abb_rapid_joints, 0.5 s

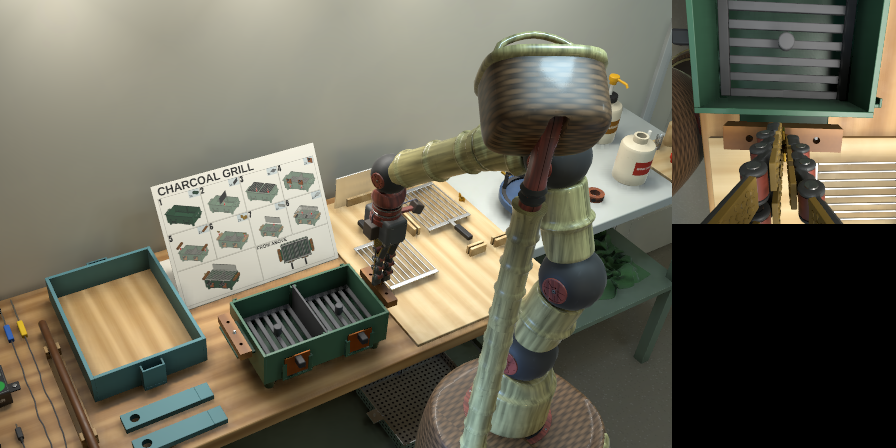R joints -4 -14 25 117 0 51 -79, 415 29 983, 1 0 -100, 99 -11 1, 2. Torso joints 126. Base. Camera -554 1023 2216, 59 -52 -62, -63 -77 5
MoveAbsJ [-4.2,-13.7,24.7,117.4,-0.2,50.7,-79.2], vmax, fine, tool0;
g_MoveTo 2.4;
Set_torso [126.4];
Set_base [0.0,0.0,0.0];

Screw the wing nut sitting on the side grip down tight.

MoveAbsJ [-4.0,-13.6,24.9,117.3,0.0,50.8,-10.1], vmax, fine, tool0;
g_MoveTo 0.0;
Set_base [0.0,-0.1,0.0];
